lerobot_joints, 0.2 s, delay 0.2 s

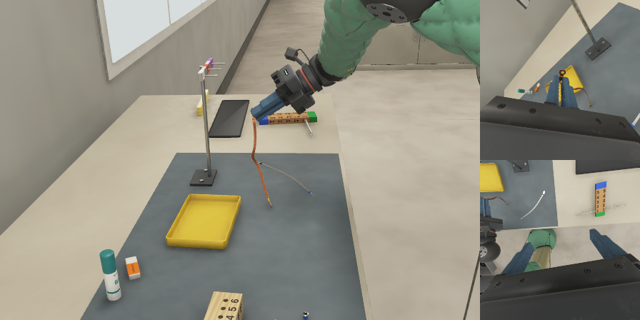R joints -4 122 28 108 -52 99 -150, 569 -474 471, 0 0 -100, 0 -100 0, 110. L joints 121 9 -111 118 -127 79 54, 694 -176 224, 84 -5 -54, -51 -45 -74, 6. Torso joints 585. Camera 767 906 590, -2 -91 -41, -100 4 -4
{"right_j1.pos": -3.7, "right_j2.pos": 122.2, "right_j3.pos": 28.2, "right_j4.pos": 108.0, "right_j5.pos": -52.0, "right_j6.pos": 99.1, "right_j7.pos": -149.6, "right_grip.pos": 100, "left_j1.pos": 121.1, "left_j2.pos": 9.2, "left_j3.pos": -111.0, "left_j4.pos": 118.0, "left_j5.pos": -126.5, "left_j6.pos": 79.3, "left_j7.pos": 53.6, "left_grip.pos": 6, "t1.pos": 585.0}

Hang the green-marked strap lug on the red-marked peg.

{"right_j1.pos": -3.7, "right_j2.pos": 122.2, "right_j3.pos": 28.2, "right_j4.pos": 108.0, "right_j5.pos": -52.0, "right_j6.pos": 99.0, "right_j7.pos": -149.6, "right_grip.pos": 100, "left_j1.pos": 113.8, "left_j2.pos": 4.1, "left_j3.pos": -106.3, "left_j4.pos": 113.6, "left_j5.pos": -146.9, "left_j6.pos": 89.5, "left_j7.pos": 88.5, "left_grip.pos": 0, "t1.pos": 584.8}
